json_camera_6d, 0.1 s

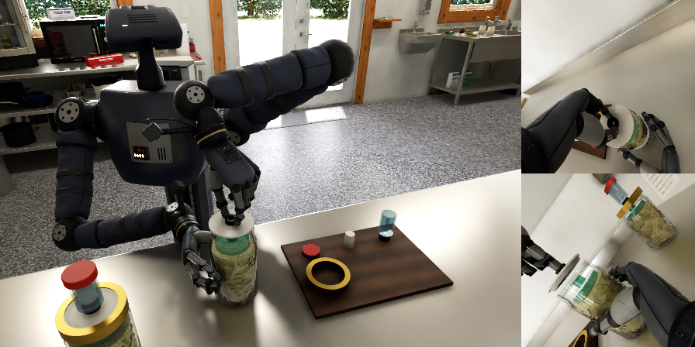R -65 174 688, 93 17 -34, -38 45 -81, 96, tips 15 -12 123, 21 106 124, 4 106 125, -12 107 122, -28 103 103. L -53 78 630, 1 88 48, -72 -33 61, 9, tips 16 -29 124, 16 -61 126, 7 -45 63, -10 -43 56, -22 -42 51. Camera 568, -2 -88 -48
{"right": {"position": [-0.065, 0.174, 0.688], "rotation": [-0.015, -0.879, -0.477, -0.375, 0.447, -0.812], "gripper": 0.096, "thumb": [0.015, -0.012, 0.123], "index": [0.021, 0.106, 0.124], "middle": [0.004, 0.106, 0.125], "ring": [-0.012, 0.107, 0.122], "little": [-0.028, 0.103, 0.103]}, "left": {"position": [-0.053, 0.078, 0.630], "rotation": [-0.697, 0.355, -0.623, -0.717, -0.328, 0.615], "gripper": 0.009, "thumb": [0.016, -0.029, 0.124], "index": [0.016, -0.061, 0.126], "middle": [0.007, -0.045, 0.063], "ring": [-0.010, -0.043, 0.056], "little": [-0.022, -0.042, 0.051]}}

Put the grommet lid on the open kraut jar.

{"right": {"position": [-0.065, 0.174, 0.688], "rotation": [-0.015, -0.879, -0.477, -0.375, 0.447, -0.812], "gripper": 0.096, "thumb": [0.015, -0.012, 0.124], "index": [0.021, 0.105, 0.124], "middle": [0.004, 0.106, 0.125], "ring": [-0.012, 0.107, 0.122], "little": [-0.028, 0.104, 0.102]}, "left": {"position": [-0.053, 0.087, 0.635], "rotation": [-0.697, 0.355, -0.623, -0.717, -0.328, 0.615], "gripper": 0.000, "thumb": [0.018, -0.046, 0.119], "index": [0.019, -0.044, 0.120], "middle": [0.007, -0.044, 0.063], "ring": [-0.011, -0.042, 0.056], "little": [-0.022, -0.042, 0.051]}}
